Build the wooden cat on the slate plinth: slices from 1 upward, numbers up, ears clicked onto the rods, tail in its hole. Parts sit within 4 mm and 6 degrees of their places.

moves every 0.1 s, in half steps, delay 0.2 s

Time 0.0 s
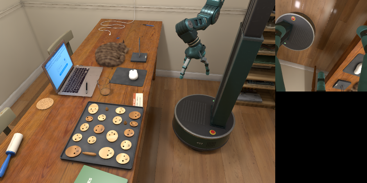C541 R570653467500600500405500530148t500416653i573542653m427542653e597600522

hold
R490498504496502502500t500506500i495497500m505497500
R472496511490504506500t500512500i490494500m510494500
R447496523484506514500t500511500i490494500m510494500
R421496540479508523500t500509500i491495500m509495500
R405498556479508525500t500506500i491495500m509495500
R404500566483506526500t500505500i491495500m509495500
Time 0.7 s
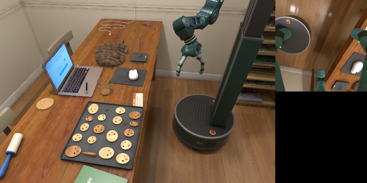C541 R563653470493599492406496534128t500427653i563536653m437536653e597601525

R408504572489504528500t500505500i491495500m509495500
R414506578495504528500t500507500i491495500m509495500
R418504582499502526500t500508500i490495500m509495500
R422502588501500526500t500508500i490494500m510494500
R426500592503498526500t500508500i490494500m510494500
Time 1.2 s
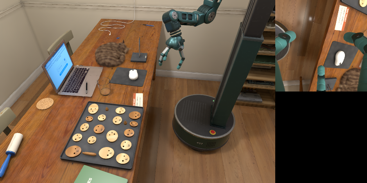C541 R538653488470594481410479539102t500437653i550529653m450529653e597604536

R430496596505496526500t500508500i496498500m504498500
R436492600507494524500t500508500i496497500m504497500
R442490601509494524500t500508500m503498500
R448488603511494524500t500501499i497498499m503498499
R452484605511492524500t500508498i487493497m513493497
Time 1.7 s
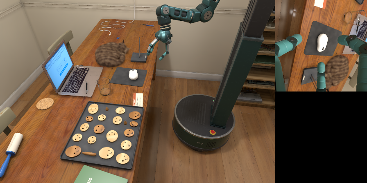C541 R520652512451586482416459535079t500449653i540523653m460523653e596605544

R459482609513492522500t500503500i499499500m501500500
R467482611514492520500t500506500i494497499m506497499
R475482613516490518500t500501501i505503501m495503501
R483482614518490516500
R491480616518490514500
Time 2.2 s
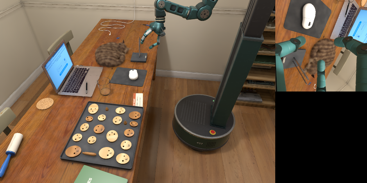C541 R509648540437577486423441523063t500457652i533519652m467519652e597606552

R501482616520492512500
R509484616520492510500
R517486616520490508500
R527488613522490503500
R535490611522492501500
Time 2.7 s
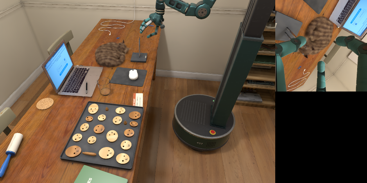C541 R509643570430571492428431506069t500457653i537521652m463521652e598606559

R544490607522492499500
R552492605520492498500
R560494601520492496500
R566496596520492492500
R574498590518492490500
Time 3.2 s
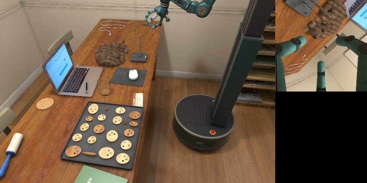C541 R520641598431572498429431488069t500457653i537521652m463521652e601606565

R580498586516494488500
R584498580516494488500
R588498576516494486500
R594498570514494484500
R598496564512494482500
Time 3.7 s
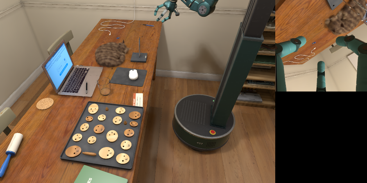C541 R540640620438578504424441473069t500457653i537521652m463521652e607607569

R601496556510496482500
R605494552510496480500
R607492546508498480500
R609490539508498480500
R611490533505498478500
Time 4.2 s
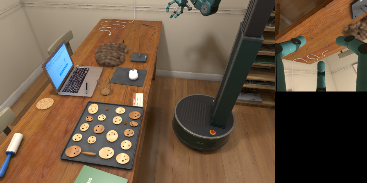C541 R566639635450586509417456464069t500457653i537521652m463521652e612607572

R613490529503498478500
R613488523501500478500
R614486517501500478500
R614486511499500476500
R614486505497500476500
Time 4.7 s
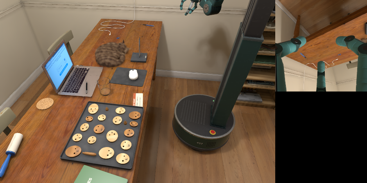C541 R596636643467594511412473462069t500457653i537521652m463521652e617607574

R614484499495500476500
R614484493495500476500
R614486487493498476500
R612488481489498476500
R596490482489498478500
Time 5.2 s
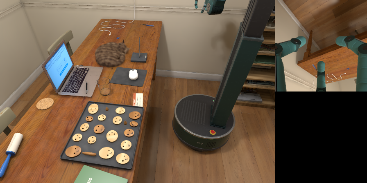C541 R626633643486599508408490462069t500457653i537521652m463521652e622607575

R572492484492498482500
R542496489494498488500
R516498496
hold
hold
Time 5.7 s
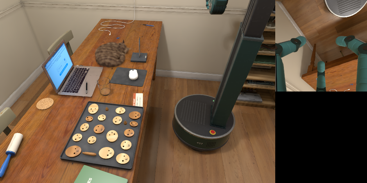C541 R645631638500600500408500461069t500457653i537521652m463521652e626607575

hold
B501500502
B502500507
B504500516
B507500525
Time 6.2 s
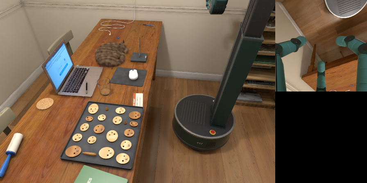C541 R645631639500600500408500460069t500457653i537521652m463521652e626607576

B509500533
B511500540
R498500500500498500500 B513501547
B516501554
R498500498 B517501560
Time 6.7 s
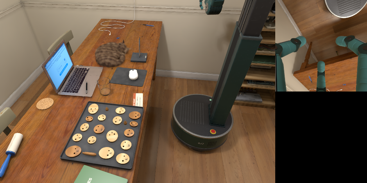C541 R631631639500600500413500451069t500457653i537521652m463521652e620607575

B518501565
B520501571
B522502576
B523502581
B523502583
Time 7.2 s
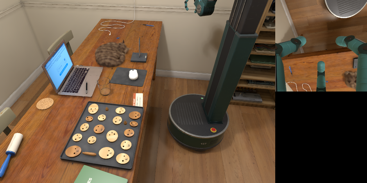C541 R601631636500600500427500432069t500457653i537521652m463521652e606607570

B524502585
B525502587
B525502588
B525502588
B525502589
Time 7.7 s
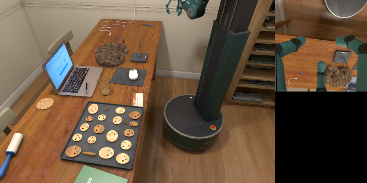C541 R564631621500600500450500413069t500457653i537521652m463521652e588607560

B525502588
B524502586
B523502582
B522502579
B521502575
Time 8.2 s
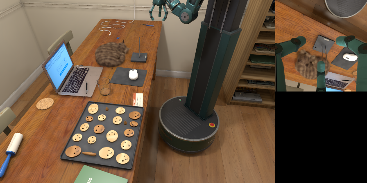C541 R533631595500600500480500402069t500457653i537521652m463521652e574607544

B520502570
B519502564
B517501558
B515501551
B512501545
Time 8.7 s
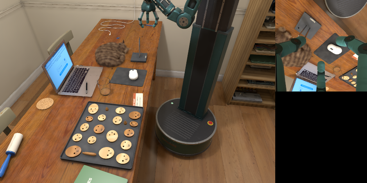C541 R514631567500600500505500400069t500457653i537521652m463521652e567607528

B511501539
B508501531
B506501523
R500500502 B504501515
hold
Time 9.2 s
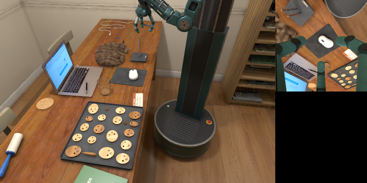C541 R507631550500600500519500402069t500457653i537521652m463521652e564607518

B504501502
B511501501
B520501502
B529501500
R496500492 B537500499
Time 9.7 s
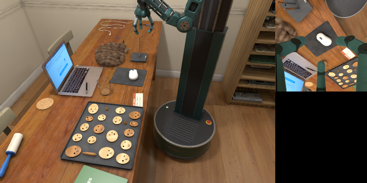C541 R505631545500600499521499402069t500457653i537521652m463521652e563607515

B545500498
B552500500
B559500502
B564500503
B568500504
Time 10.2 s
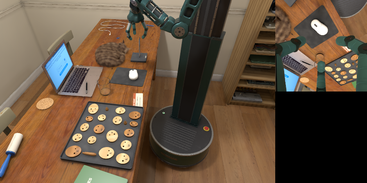C541 R494631525500600500523500403069t500457653i537521652m463521652e554607497

B571500505
B574500505
B576500505
B576500506
B575500507
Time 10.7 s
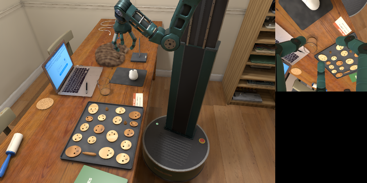C541 R477631491500600500525500403069t500457653i537521652m463521652e538607465

B572500507
B569500506
B565500506
B560500506
B554500506
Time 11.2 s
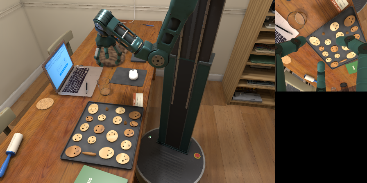C541 R460631455500600500527500404069t500457653i537521652m463521652e522607431

B547500505
B539500504
B531500503
B522500503
B513500502
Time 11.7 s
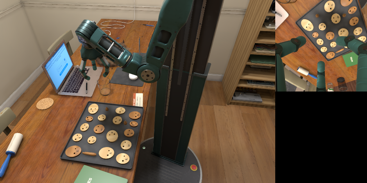C541 R449631431500600500528500404069t500457653i537521652m463521652e511607407

hold
hold
hold
hold
hold
